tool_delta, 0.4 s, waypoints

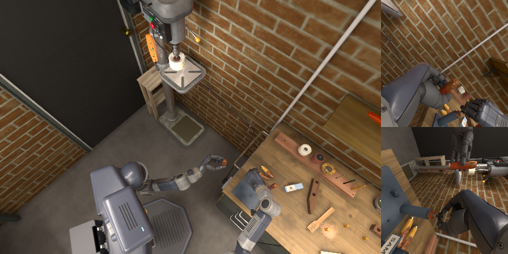R 325 1148 274, 44 71 55, -77 -1 64, 9, tips 14 29 124, 16 61 125, 6 44 70, -10 41 62, -22 40 56. L 161 1115 326, 100 1 -9, -9 0 -100, 16, tips 15 -30 124, 20 -62 126, 4 -61 126, -13 -60 121, -28 -56 109. Base. Camera 1295, -1 90 43, 100 1 0

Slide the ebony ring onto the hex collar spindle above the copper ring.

R501500501500500500491t501504499i500496499m500500500r500500500l500500500 L500500500500500500486t502467486i500520492m501510496r500504498 B500500500
